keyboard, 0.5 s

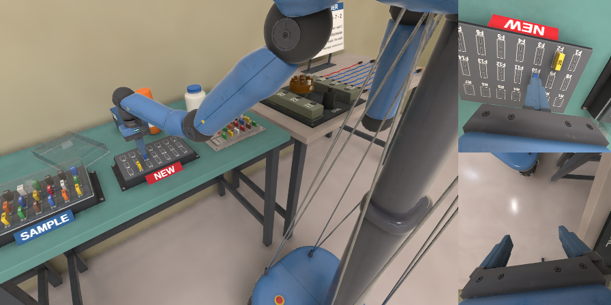R 674 567 1002, 0 100 0, -74 0 67, 94. L -377 533 757, 0 100 -1, -83 0 -56, 0. Base. Camera 614, -4 60 80, 100 6 0

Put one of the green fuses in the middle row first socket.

L> d36 r15 w18 e20 z22
